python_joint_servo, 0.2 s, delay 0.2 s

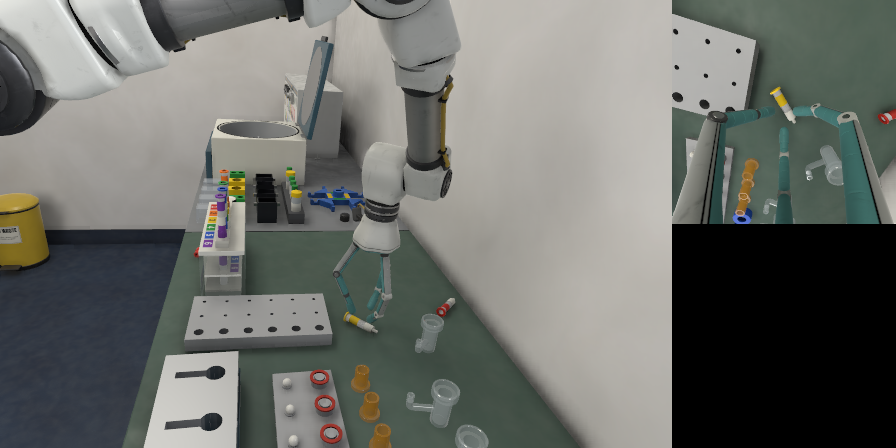R joints 12 115 -72 94 -48 35 -114, 223 -663 48, 3 3 -100, -26 -97 -3, 32, tips 0 -22 200, 19 11 199, -19 11 199. Torso joints 399. Base. Camera -460 -444 541, 89 -19 -40, -18 -98 8
arm.servo_j([0.201, 2.001, -1.261, 1.632, -0.834, 0.603, -1.993])
arm.gripper.move(0.032)
arm.move_thumb(0.000, -0.022, 0.200)
arm.move_index(0.019, 0.011, 0.199)
arm.move_middle(-0.019, 0.011, 0.199)
torso.move(0.399)
base.move(0.000, 0.000, 0.000)

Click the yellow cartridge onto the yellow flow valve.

arm.servo_j([0.216, 2.040, -1.257, 1.652, -0.824, 0.628, -1.997])
arm.move_thumb(0.000, -0.022, 0.199)
arm.move_index(0.019, 0.012, 0.199)
arm.move_middle(-0.020, 0.012, 0.199)
